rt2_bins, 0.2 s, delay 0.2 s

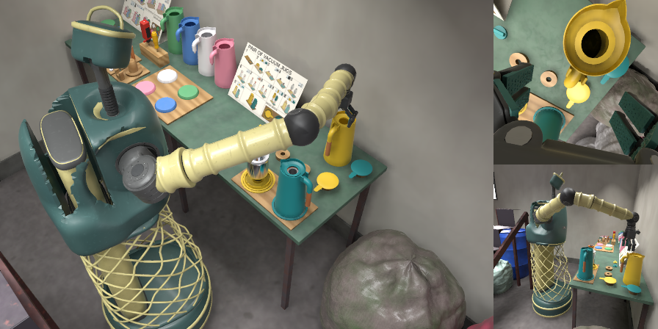R 914 -118 292, 0 1 -100, 51 -86 -1, 112. Base. Camera -87 -1253 1665, 30 59 -75, 89 -46 -1

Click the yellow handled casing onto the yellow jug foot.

0 142 134 127 129 129 111 0 128 128 128
